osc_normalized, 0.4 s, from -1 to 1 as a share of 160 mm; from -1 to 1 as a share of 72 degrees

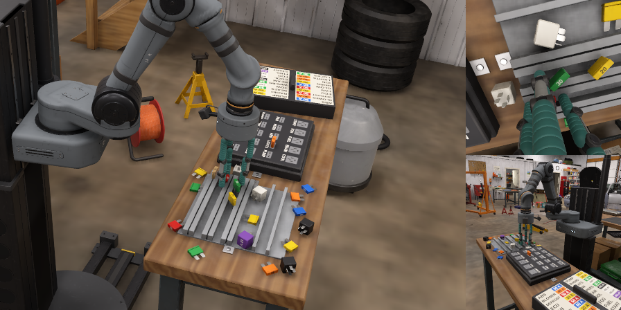R 485 -28 30, 0 0 -100, 35 -94 0, 45. Base. Camera 499 -1274 927, -1 83 -55, 99 8 11

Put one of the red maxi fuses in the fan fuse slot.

[0.000, 0.000, 0.000, 0.000, 0.000, 0.000, 0.67, 0.000, 0.000, 0.000]
